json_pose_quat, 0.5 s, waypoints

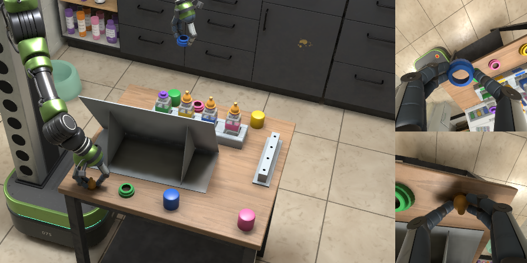R 394 -473 19, 0 0 -100, -96 -27 0, 20, tips 0 -20 145, 12 17 147, -12 16 147. L 504 139 202, 0 0 -100, 81 -59 0, 41, tips 0 30 145, 12 -28 146, -12 -29 146. Base. Camera 979 -1496 1299, -18 72 -68, 96 28 4
{"right": {"position": [0.394, -0.473, 0.019], "rotation": [0.000, 0.796, -0.605, -0.001], "gripper": 0.020, "thumb": [0.000, -0.020, 0.145], "index": [0.012, 0.017, 0.147], "middle": [-0.012, 0.016, 0.147]}, "left": {"position": [0.504, 0.139, 0.202], "rotation": [0.000, 0.892, 0.451, 0.002], "gripper": 0.041, "thumb": [0.000, 0.030, 0.145], "index": [0.012, -0.028, 0.146], "middle": [-0.012, -0.029, 0.146]}, "base": [0.000, 0.000, 0.000]}

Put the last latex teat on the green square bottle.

{"right": {"position": [0.394, -0.473, 0.076], "gripper": 0.003, "thumb": [0.000, -0.013, 0.142], "index": [0.012, 0.011, 0.144], "middle": [-0.012, 0.010, 0.145]}, "left": {"gripper": 0.026, "thumb": [0.000, 0.007, 0.139], "index": [0.012, -0.008, 0.139], "middle": [-0.012, -0.009, 0.140]}, "base": [0.000, 0.000, 0.001]}
